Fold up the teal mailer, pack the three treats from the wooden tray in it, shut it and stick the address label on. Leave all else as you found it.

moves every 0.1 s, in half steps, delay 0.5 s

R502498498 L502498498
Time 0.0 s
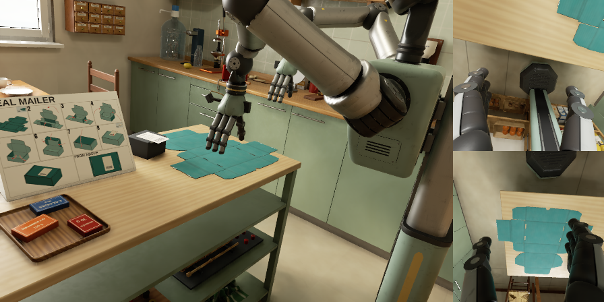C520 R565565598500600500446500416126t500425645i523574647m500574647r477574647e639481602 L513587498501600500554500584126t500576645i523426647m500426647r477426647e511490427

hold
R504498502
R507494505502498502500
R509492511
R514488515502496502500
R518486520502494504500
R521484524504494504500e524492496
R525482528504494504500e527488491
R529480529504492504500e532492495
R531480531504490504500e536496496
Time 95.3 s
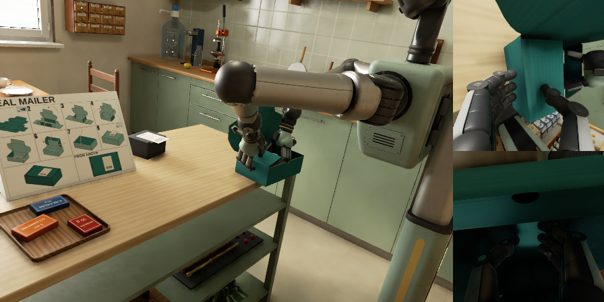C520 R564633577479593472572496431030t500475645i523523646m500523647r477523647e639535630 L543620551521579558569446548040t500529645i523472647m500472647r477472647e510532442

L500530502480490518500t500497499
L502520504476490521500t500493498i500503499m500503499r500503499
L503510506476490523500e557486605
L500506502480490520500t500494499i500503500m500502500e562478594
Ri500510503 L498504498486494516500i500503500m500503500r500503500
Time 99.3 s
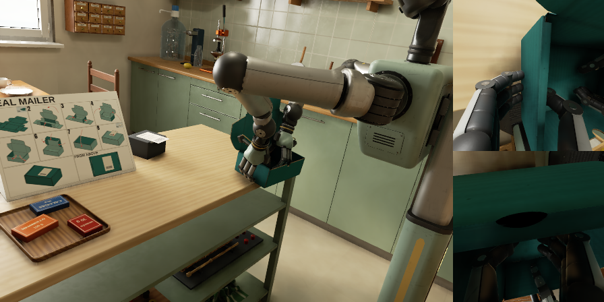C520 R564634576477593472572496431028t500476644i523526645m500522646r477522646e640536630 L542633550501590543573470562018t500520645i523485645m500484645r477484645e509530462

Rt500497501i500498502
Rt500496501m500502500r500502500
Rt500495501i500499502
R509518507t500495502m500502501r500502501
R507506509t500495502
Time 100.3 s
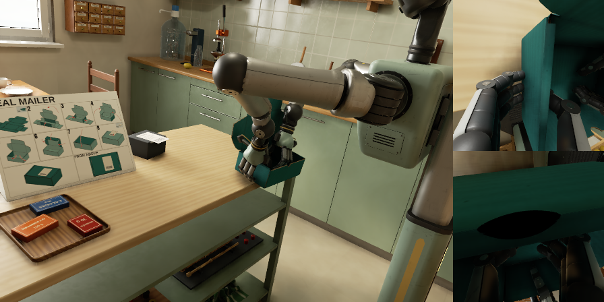C520 R564634576478593471572496431022t500481643i523525644m500521646r477522646e640536630 L542633550501590544573469561013t500516644i523486645m500486645r477486645e509530461

R502512500 Li500506498m500506498
R500518500t500499500 Lt500485493i500508497m500507497r500508497
R500522502i500495501 Lt500483492i500509497m500508497r500509497
R500526502i500495501 Lt500482492m500509497
Lt500481491i500511496m500510496r500511496
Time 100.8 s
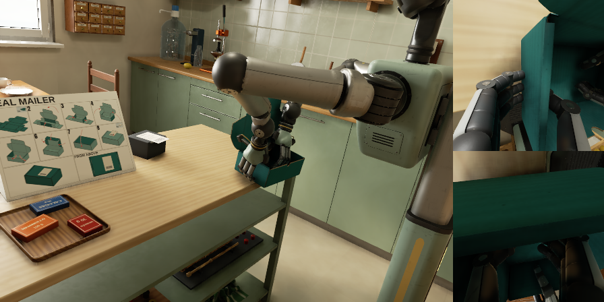C520 R563633579477593472572497431028t500476645i523526646m500522647r477523647e640535630 L541633550501590544573469561013t500516644i523486646m500485646r477486645e509530460

Ri500494502 Li500512496m500511496
Ri500494502 Lt500484492i500513496m500512496r500512496
Ri500493502
hold
hold
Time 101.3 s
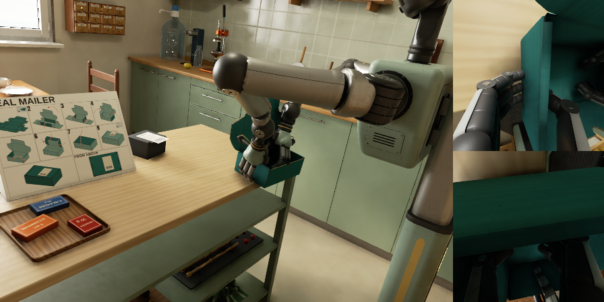C520 R563634579479593472572496431030t500475645i523525645m500523647r477523647e639536630 L541633550501590544573469561011t500514644i523486646m500486646r477486645e509530461

Ri500493503 L508498503487494513500t500487494i500512495
Ri500492503 L511502505473488527500t500488495i500511496m500510497r500510497e518464631
L513506509465484532500t500489495i500509496m500508497r500509497e535462663
L513508509465484532500t500491496r500508497e551476664
L511510507465484534500t500493497e567492660
Ri500492502 L511514507469486531500e575502643
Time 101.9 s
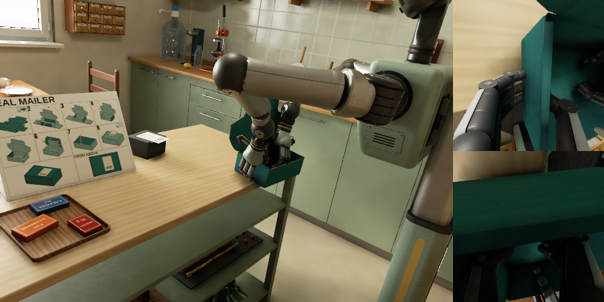C520 R563634579479594472572495431030t500475645i523525645m500523647r477523647e639536629 L541633550501590543573469561006t500511643i523487646m500487646r477488645e509531461

L511514505478490522500t500495498e563504602
L508514503489494509500e540500556
L506516501496498502500t500493497i500507498m500506498r500506498e523498530
L506518501e514498517
Ri500493501
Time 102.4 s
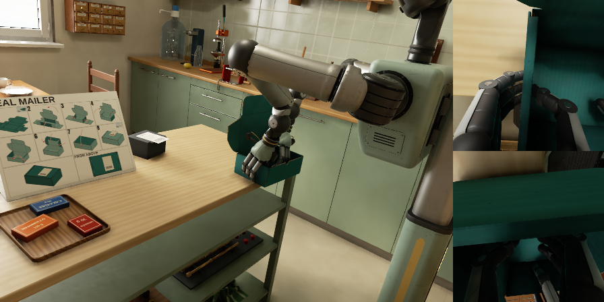C520 R563633579480594472572495431030t500475645i523524647m500523647r477523647e638535629 L542635550475595518568504573004t500510642i523488646m500488646r477488645e519523498

Ri500493501
hold
hold
R501504506 L504508500504502496500t500495498
R503478508i500493501 L504506500507504491500
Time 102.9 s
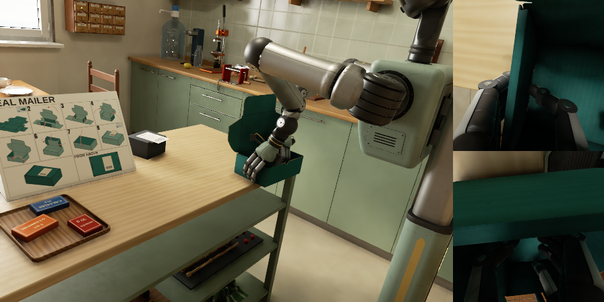C520 R563633579480594472572495431030t500475645i523523647m500523647r477523647e638535629 L542636550461592504562523575004t500508641i523487646m500487646r477487646e529522513

R505442506e525464509 L502504498511504489500
R506410501i500502499e525446507 L502502498513504489500
R508400503i500505499e527442505 L502500496511504491500
R517408506i500506499 L500498498509504491500
R550434521t500497500i500507500m500503500r500503500 L488498505t500492497r500507499
R586466535t500499500i500503500m500501500r500501500 L476500517504500498500t500494497i500505498m500505498r500505499
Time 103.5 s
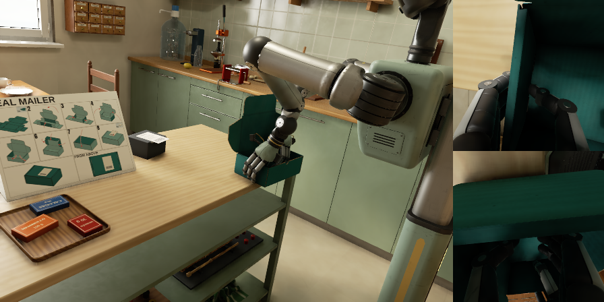C520 R563633580479594472572496431030t500475645i523521648m500523647r477523647e640535630 L542636550463593505563521575004t500508641i523486647m500486646r477486646e527521510

R603480546502498498500t500496500i500505500m500504500r500504500 L463500528502496500500t500495498i500503499m500503499r500504499
R598480550508498497500t500499500i500501500m500501500r500501500 L450500537502494500500t500493498m500504499
R583478564519498494500t500496500i500504500m500504500r500504500e572478500 L440500540500494500500t500492497i500503499r500506499
R570476575529498491500t500499500i500501500m500501500r500501500e546468493 L442500538500494500500t500493497r500505499
R561474582535496488500t500496500i500504500m500504500r500504500e529468493 L453500531t500492496i500504498m500505498r500506498
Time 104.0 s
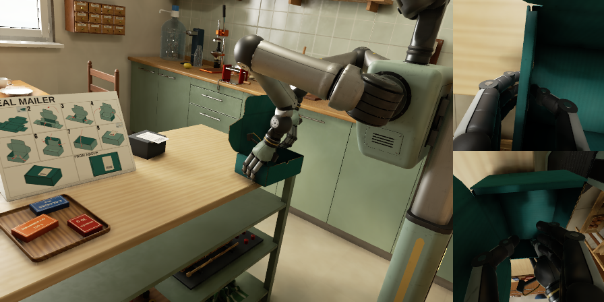C520 R568609583477593472572498431031t500475645i523523647m500524647r477524647e651522632 L541636551472595514567509574005t500510642i523488646m500487646r477487646e521520501

R557476585539496486500t500499500i500501500m500501500r500501500e513464491 L468500521502498502500t500493497m500504498r500505498
R546480574535498488500t500496500i500504500m500504500r500504500e505460489 L483500512502498502500t500495498i500503499m500503499r500504499
R534484555527498491500t500493500i500507500m500506500r500506500e499460488 Lt500493497i500504499m500504499
R519490530m500506500r500506500e499474492 Lt500495498i500503499m500503499
R505496508506500497500 Lt500493497i500504499m500505499r500505499
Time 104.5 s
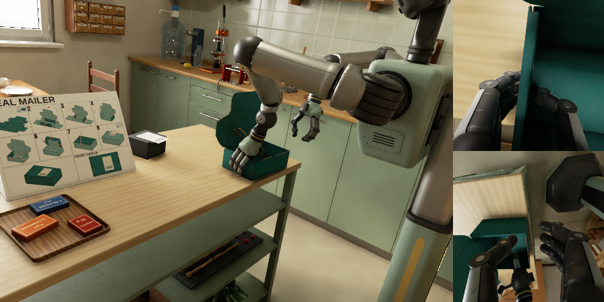C520 R592603599480597484573504432038t500471645i523527647m500527647r477528647e675518634 L528636561471595513563509577005t500510643i523488646m500487646r477487646e520521501

Lm500504499
hold
Lt500491496i500505498m500505498r500506498
Lt500490495m500506498r500507498
Lt500489495i500506498 B500502500
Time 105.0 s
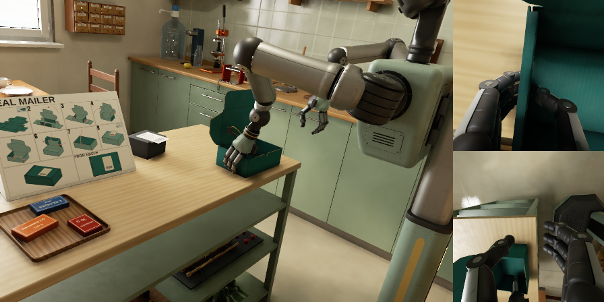C520 R604599617488599508576515436050t500466645i523534647m500533647r477533647e679509632 L524636565471595513563509578005t500510643i523487647m500487646r477487646e521522501

Lm500507498 B500508500
B500517500
Lt500491496i500505498m500505498r500506498 B501526500
Lt500493497i500504499m500504499r500504499 B501534500
Lt500491496m500504498r500505498 B501542500
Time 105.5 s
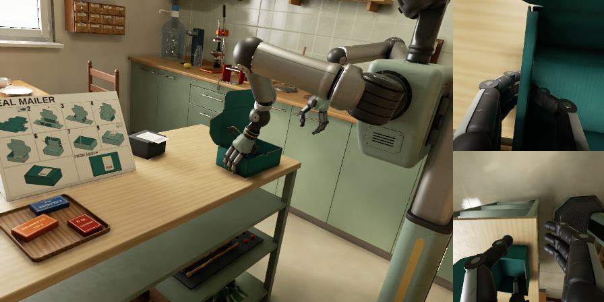C520 R603599617488599509576515436054t500463645i523535647m500535647r477535647e679509632 L524636565471595513563509578005t500510642i523488647m500487647r477487646e521522501

Lr500504499 B500549500
Lt500490495i500505498m500505498 B501555500
Lt500489495i500506498r500505498 B501560500
Lt500490495i500505498r500505498 B501565500
Lt500492497i500504499m500504499r500504499 B501567500
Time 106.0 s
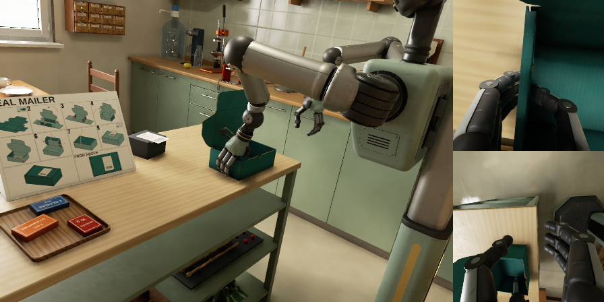C520 R595599607488599509576515436054t500463645i523535647m500535647r477535647e671508624 L515636555471595513562509578005t500510643i523487647m500487647r477488646e514522493

Lt500491496 B501569500
Lt500489495i500505498m500505498r500505498 B501570500
Lt500488494i500507498m500506498r500506498 B501569500
B501569500
Lt500489495i500505498m500505498r500505499 B501565500
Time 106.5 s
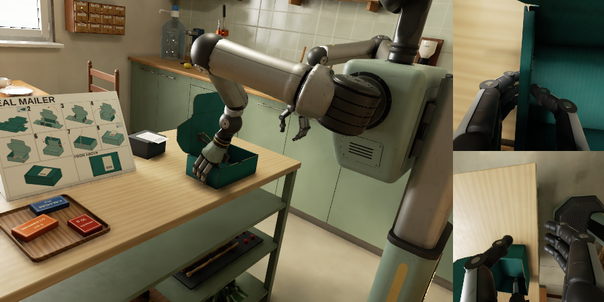C520 R574599583488599509576515436054t500463645i523535647m500535647r477535647e651508601 L494636531471595513562508578005t500510643i523487647m500487647r477488646e494522470

Lt500488494i500506498m500506498r500506498 B501561500
B501557500
B501550500
B501543500
B501536500
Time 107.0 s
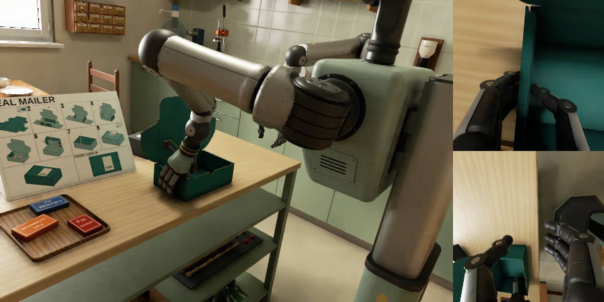C520 R549599555489599509576515436054t500463645i523535647m500535647r477535647e627509572 L469636503471595513563508578004t500510643i523487647m500487647r477488646e469522442

B500527500
B500519500
B500510500
hold
Lt500489494i500505498m500505498r500504499
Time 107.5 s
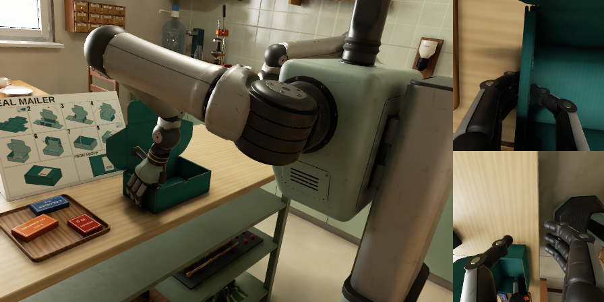C520 R531599534489599510576515436054t500463645i523535647m500535647r477535647e607509550 L451636482471595514563508578004t500510643i523487647m500487647r477488646e449522420

Lt500487494i500506498r500505499
Lt500488494r500506498
Lt500488494m500506498r500507498
hold
hold
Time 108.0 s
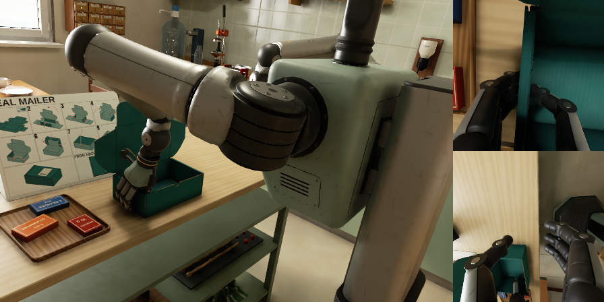C520 R526599529489599510576515436054t500463645i523535647m500535647r477535647e601509544 L446636477471595513562508578004t500510643i523487647m500487647r477488646e444522413

hold
L500496498
L498494496t500492496i500504498m500504498r500505498
L498492496502502498500t500497499i500502500m500502500r500502500
L498490496504502498500t500501500i500499500m500499500r500500499
L500490496r500499500
L500492496502500498500t500499500i500501500m500501500r500501500
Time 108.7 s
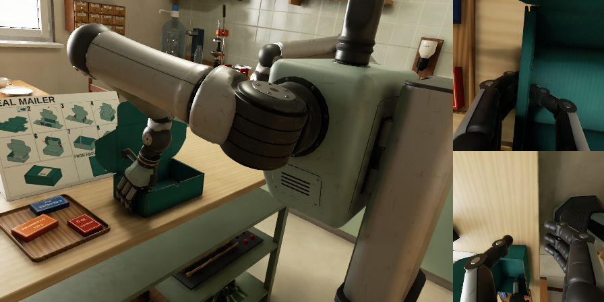C520 R527599529488599509576515436054t500463645i523535647m500535647r477535647e602509544 L447636477471595513562509578004t500509642i523487647m500487647r477487646e444522414

L500492498502502498500i500500499m500501500r500501500
L498490498502502498500t500500499i500499500m500499500r500499500
L500478496502500496500t500504499i500495500m500495499r500495499
L500464496499500494500t500509500i500493500m500493499r500492499
L499446494499502492500t500511502m500495500r500495500
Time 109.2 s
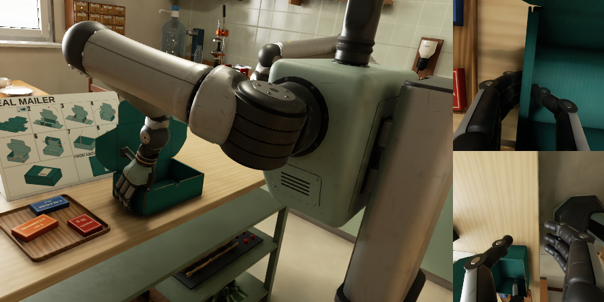C520 R527599529489599509576515436054t500463645i523535647m500535647r477535647e602509544 L446634477472595515563507577007t500511643i523486647m500486647r477486647e443521411

L499434494497502490500t500507502i500497499r500498500
L500428496497500488500
L499432494497498486500t500503501i500499500m500498500r500499500
L495454486498484484500t500504500i500498500m500497500r500498500
L490478479498468484500t500503500m500498500
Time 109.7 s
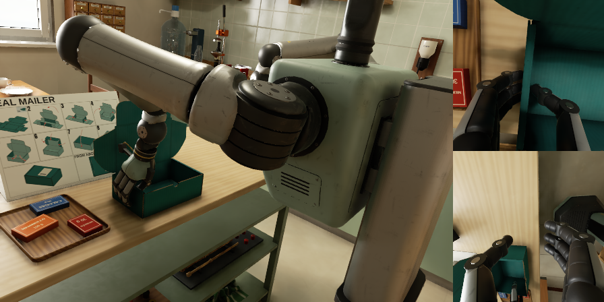C520 R526599529489599509576515436054t500463645i523535647m500535647r477535647e602509544 L446629477475596516564504577014t500514643i523482647m500482646r477482646e442518408

L488490477498460482500t500505500i500495500m500496500r500496500
L487490475498458482500t500502500i500498500m500499500r500498500
L487490473498460482500t500504500i500496500m500496500r500496500
L485490471497466486500t500502500i500499500m500498500r500498500e494500481
L479494468499472488500t500505500i500496500m500495500r500495500
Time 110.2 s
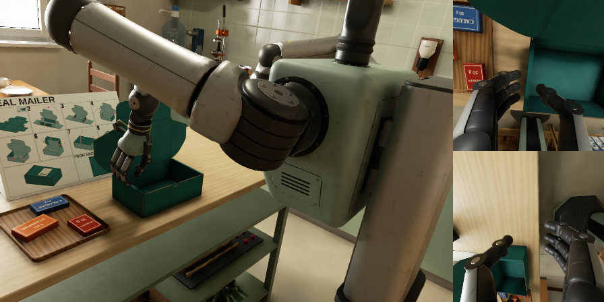C520 R527599529488599509576515436054t500463645i523535647m500535647r477535647e602509544 L445614476485598513563499577025t500522645i523479647m500479647r477479646e441509400

L474496464499480492500t500502500i500499500m500499500r500499500
L468500459499490494500t500504500i500496500m500496500r500496500
L461500456500496498500t500501500i500498500m500499500r500499500
L459502454t500505500i500495500m500495500r500495500
L459500454t500502500i500499500m500499500r500499500
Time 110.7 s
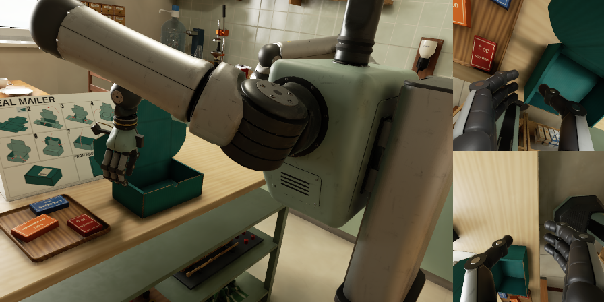C520 R526599529489599509576515436054t500463645i523535647m500535647r477535647e602509544 L442611469498600507528493596035t500527645i523475647m500474647r477475646e438511394

L459500454t500504500i500496500m500496500r500496500
L459502456t500501500i500499500m500499500r500499500
L458502464500504500500t500505500i500495500m500496500r500496500
L457500474498506500500t500502500i500499500m500499500r500499500
L457500488498512500500t500505500i500496500m500496500r500496500
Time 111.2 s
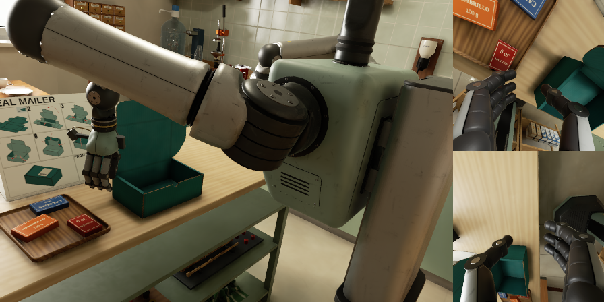C520 R526599529489599509576515436054t500463645i523535647m500535647r477535647e602509544 L433610459501600507518493598041t500530645i523471647m500471647r477471647e435512383

L454500505498518502500t500501500i500499500m500498500r500498500
L454500519496522502500t500504500i500495500m500495500r500495500
L451498527496524502500t500501500i500498500m500499500r500498500e509494563
L451496531498526502500t500505500i500496500m500496500r500496500
L451496533498526502500t500502500i500499500m500499500r500499500
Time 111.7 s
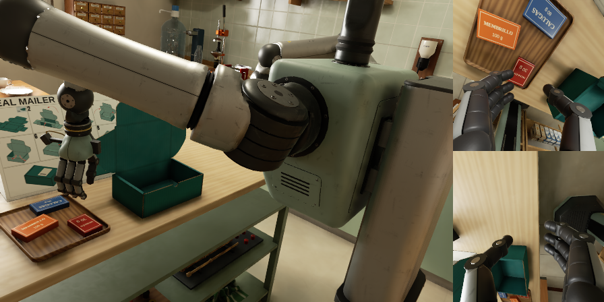C520 R526599529489599509576515436054t500463645i523535647m500535647r477535647e602509544 L420611448502600507521493598050t500535645i523467647m500467647r477467646e434513375

L453498531496526502500t500505500i500496500m500495500r500496500e514518573
L451500529496526502500t500502500i500499500m500499500r500499500e516526577
L453504529496524502500t500504500i500496500m500496500r500496500e520528578
L459506526498522502500t500501500i500498500m500499500r500498500
L472510519498516502500t500505500i500495500m500495500r500495500
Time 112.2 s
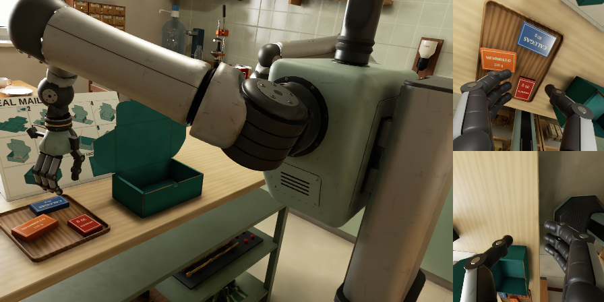C520 R526599529489599510576515436054t500463645i523535647m500535647r477535647e601508544 L407611453501600504541496591057t500538645i523463647m500463647r477463646e436512386

L485514510500510502500t500507500i500493500m500493500r500493500
Lt500510500i500490500m500490500r500490500
L500502496t500512500i500489500m500489500r500489500
Lt500513500i500489500m500489500r500489500
Lt500510500i500491500m500491500r500491500
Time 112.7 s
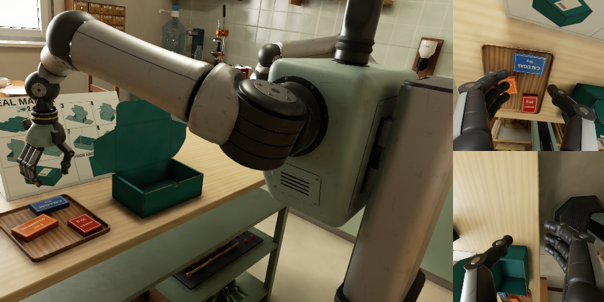C520 R526599529489599510576515436054t500463645i523535647m500535647r477535647e602508544 L393612462501600500561499579065t500542645i523459647m500459647r477459646e440517405

Lr500495500
hold
L504498496
L503500494
hold
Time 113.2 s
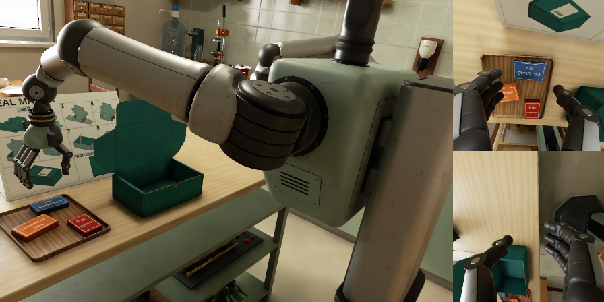C520 R527599529489599509576515436054t500463645i523535647m500535647r477535647e602508544 L391614463500600500564500577091t500555645i523446647m500446647r477446647e442520409

hold
hold
L502508498t500498500i500502500m500501500r500502500
L502518498t500496500i500500499m500499500r500501500
L502530498t500488501i500504501m500503501r500505501
